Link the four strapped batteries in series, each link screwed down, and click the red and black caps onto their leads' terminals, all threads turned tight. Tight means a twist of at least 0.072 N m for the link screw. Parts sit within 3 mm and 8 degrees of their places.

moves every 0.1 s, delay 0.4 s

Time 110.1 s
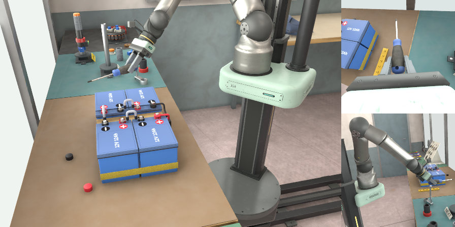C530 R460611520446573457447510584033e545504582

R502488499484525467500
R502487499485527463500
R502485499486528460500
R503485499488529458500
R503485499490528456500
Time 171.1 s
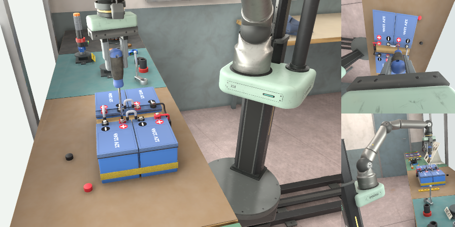C530 R468572426500600500405500468031e552508460

R500503500501559500500
R500503500501559500500
R500503500500559500500
R501503501500559500500
R501503500500559500500
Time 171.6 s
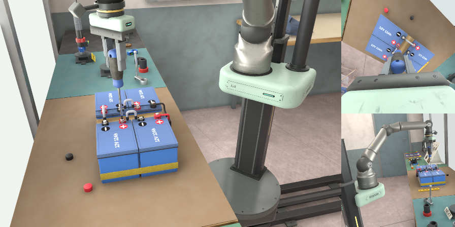C530 R468572426500600499429500570031e554514454

R501503500501559499500e502517489
R501503500501559499500
R501503500501559500500
R501503500501558500500
R501503499500558499500
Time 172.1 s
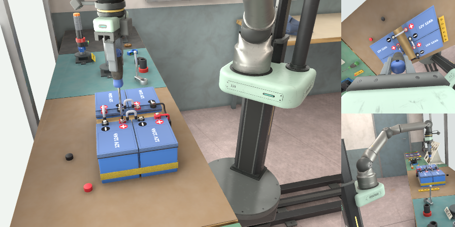C530 R468572426500600499531501595031e555520449

R501503500500559499500
R502503499501559500500
R501503499501555500500e500515493
R501503499500534499500
R500503500500512499500
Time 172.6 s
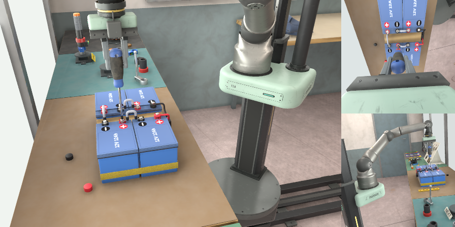C530 R468572426500600499599500515031e556527445

hold
hold
R501499499
R501496499501497500500
R500495500500476500500
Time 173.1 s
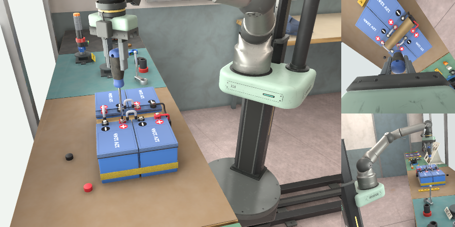C530 R468572426500600499589500454031e556531442

R499497501500454499500
R499499501500445500500
R500500499500443500500e501491504
R500499500500442500500
R499500500500442500500
R499500500500442500500
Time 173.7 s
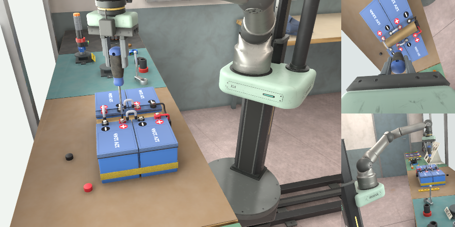C530 R468571426500600500597500478031e555529444

R499500499500443500500
R499499499499443500500
R500499499499442500500e500490507
R500500499500442501500
R500500499500443501500
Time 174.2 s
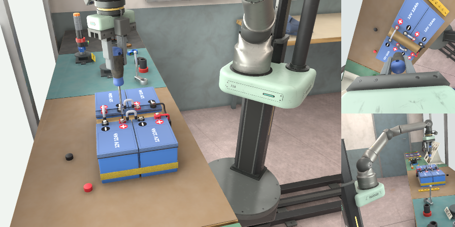C530 R468571426500600500555500583031e555523447

R500499500500443500500
R500500500500443500500
R501500499500442500500
R501500500500442500500
R501499500500443500500
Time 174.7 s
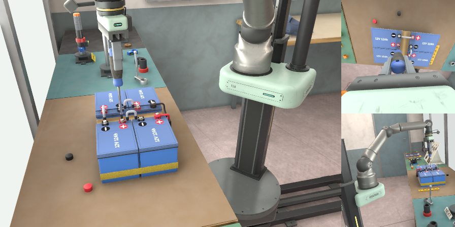C530 R468571426500600500450500587031e555517452

R501499499500443500500
R501500500500442500500
R500500501500443500500e496493509
R501500501500443500500
R501501500501446500500
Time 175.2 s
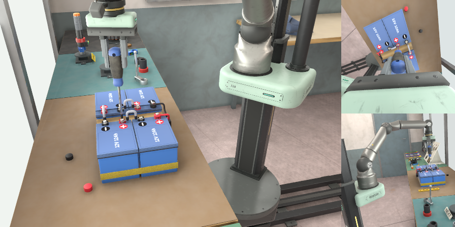C530 R468571425500600500400500495031e553510458

R500503500500466500500
R500506500500493500500
R500505500500523500500
R500503499500546500500
R499503499500556500500
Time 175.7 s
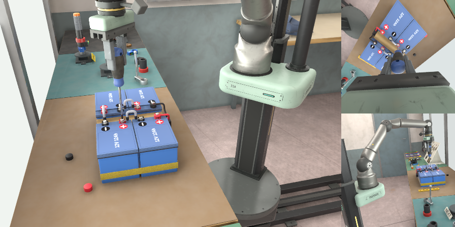C530 R468571425500600500449500414031e550505463

R499503499500559500500
R499503499500559500500
R499503500500559500500
R500503500500559500500
R500503500500559500500e506515485
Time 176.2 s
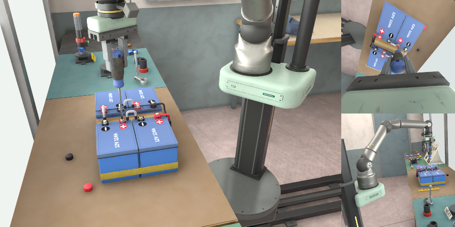C530 R468572426500600500428500430031e551508461

R500503500501559500500
R500503499501558500500
R500503500500559500500
R500503500500559500500
R500503500501559500500
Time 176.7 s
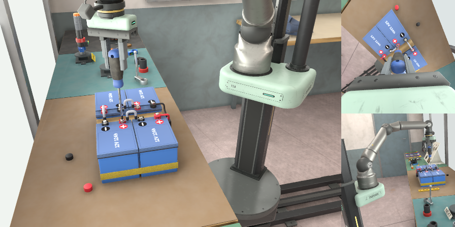C530 R468572426500600499406500534031e554513455

R500503500500559500500
R501503501500558500500
R501503500500558500500
R501503500501559500500
R501503499501559499500
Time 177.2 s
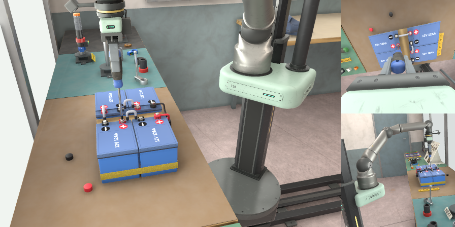C530 R468572426500600500499500600031e555520449

R501503500500559499500e501516491
R501503500500559500500
R502503499501558500500
R501503499501554499500
R501503499500534499500
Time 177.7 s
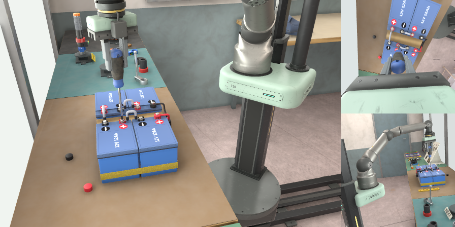C530 R468572426500600499583500556031e556526445

R501503499500513500500
hold
hold
R500499500
R500496500500496499500
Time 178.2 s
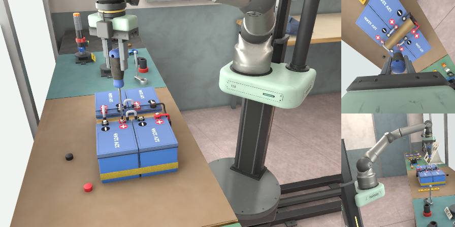C530 R468572426500600499589500455031e556531442

R500495500500476499500
R500497500500454500500
R499499500500444500500e499493504
R499500500500443500500
R499500500500443501500
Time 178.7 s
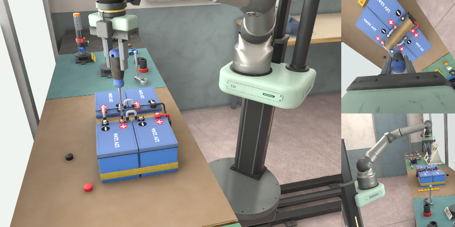C530 R468572426500600500589500454031e556531442

R500499500500442501500
R499499500500442500500
R499500500500443500500
R499500499500443500500
R500499499500442500500
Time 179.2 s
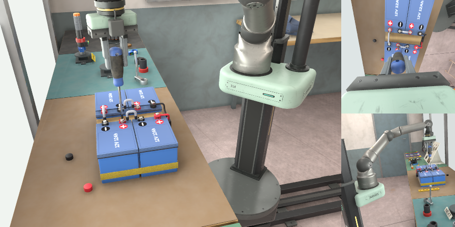C530 R468571426500600500591500542031e555526445

R500500499500442500500
R500500499500443500500e499491507
R500500499500443500500
R500500500500443500500
R501499500499442500500
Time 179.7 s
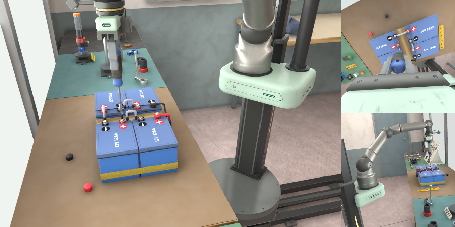C530 R467571426500600500492500600031e555519450

R501499499500442500500
R501499499500443500500
R501500499500443500500
R501500501500442500500
R501500501500442500500e496492510
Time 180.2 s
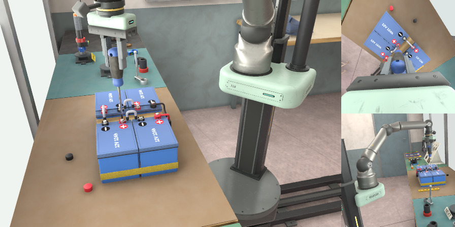C530 R468571426500600500412500548031e553513455

R501500501500442500500
R500500501500447500500
R500503500500467500500
R500507500
hold
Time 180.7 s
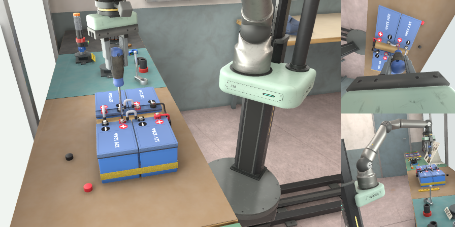C530 R468571425500600500425500434031e551507461

R500503500500500500500
hold
hold
R500503499500525500500
R500503499500549500500
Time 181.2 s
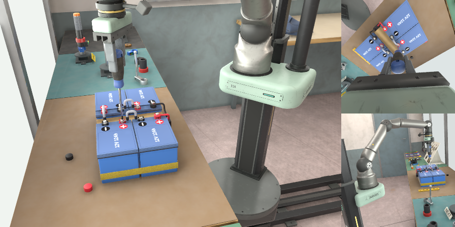C530 R468572426500600500467500406031e550505464

R499503499500557500500
R499503499500559499500
R499503499500559500500e505513485
R500503499501559500500
R500503499500559500500
R499503500500559500500
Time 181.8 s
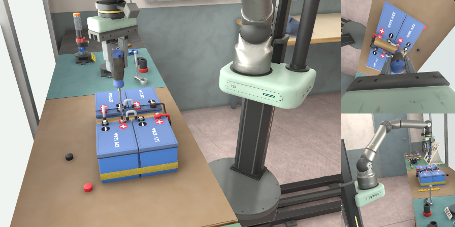C530 R468572426500600500428500430031e551508461

R500503500500559500500
R500503500500559500500
R500503500500558500500
R500503500501559500500
R501503500501559500500e503516487
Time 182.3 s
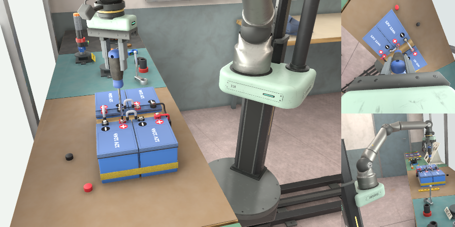C530 R468572426500600499410500543031e553514455

R501503500500559500500
R501503500500560500500
R501503500500557500500
R501503500500544500500
R500500500500500500500
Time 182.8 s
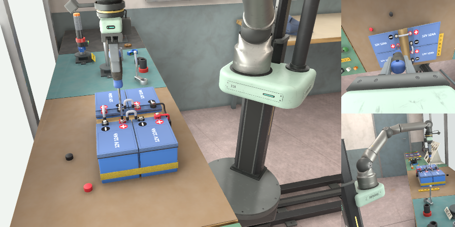C530 R468572426500600500498500600031e555520449

hold
hold
hold
hold
R500500500500504500500
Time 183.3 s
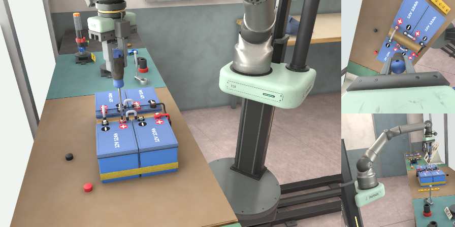C530 R468572426499600499567501575031e556523447

R500501500500519500500
R500502500501531500500
R500503500501523500500
hold
hold
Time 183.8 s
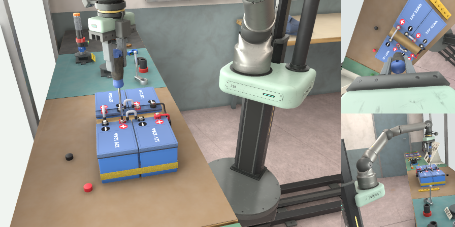C530 R468572426500600499563501578031e556523447

hold
R500499500
R500495500
R500489501
R500482501500500500500
R499472501499488500500
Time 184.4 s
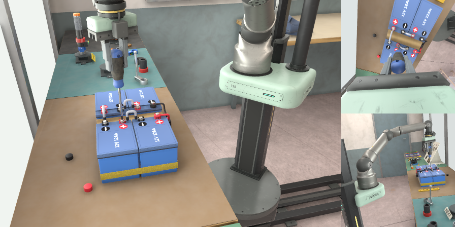C530 R468572426500600500580500560031e556525446

R498473500499473500500
R495489498500459499500
R495497498501449500500
R494500499500446500500e494496506
R495500498500445500500
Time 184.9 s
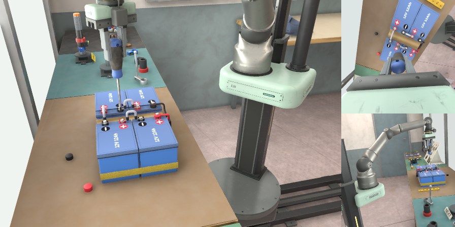C530 R468566426500600500575500566031e554522448

R494500498500445500500
R494500498500446500500
R495500498500446500500
R495500498500445500500
R494500498500445500500
